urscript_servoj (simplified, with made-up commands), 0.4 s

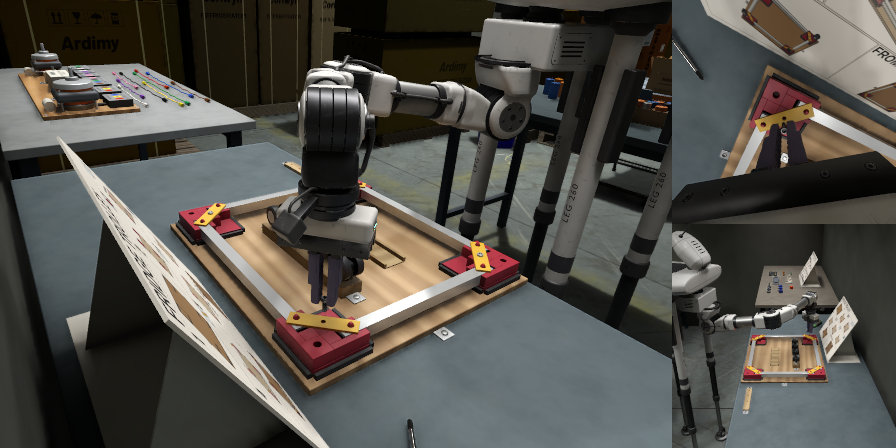R joints 5 98 -88 76 -82 94 -163, 744 331 79, 0 0 -100, 82 -58 0, 10. Torso joints 548. Base. Camera 917 779 420, -34 -83 -45, -93 36 5
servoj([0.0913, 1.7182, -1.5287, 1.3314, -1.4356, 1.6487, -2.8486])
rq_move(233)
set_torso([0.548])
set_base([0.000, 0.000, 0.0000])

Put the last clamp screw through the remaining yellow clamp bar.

servoj([0.0936, 1.7135, -1.5317, 1.3343, -1.4394, 1.6438, -2.8477])
rq_move(255)
set_base([0.000, 0.000, 0.0001])
